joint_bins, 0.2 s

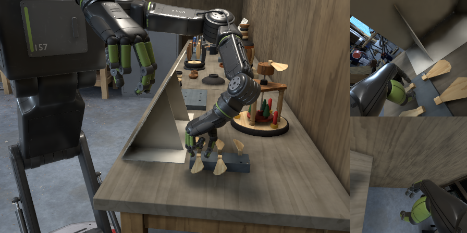R joints 101 21 -84 97 -112 81 -115, 523 5 320, 0 1 -100, 97 23 0, 45, tips 15 17 124, 24 77 126, 6 77 125, -10 40 66, -22 40 59. L joints 83 51 -110 81 127 -75 -114, 409 269 52, 0 0 -100, 67 74 0, 13, tips 15 -27 124, 15 -67 126, 7 -44 74, -10 -40 66, -21 -39 60. Torso joints 453. Base. Camera 1004 -238 464, -76 54 -36, 57 82 1

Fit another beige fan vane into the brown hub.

128 128 128 128 128 128 128 119 128 128 128 128 128 128 128 128 128 128 128 128 128 128 128 126 128 128 127 128 129 127 36 128 128 128 128 128 128 128 128 128 128 128 128 128 128 128 128 128 128 128
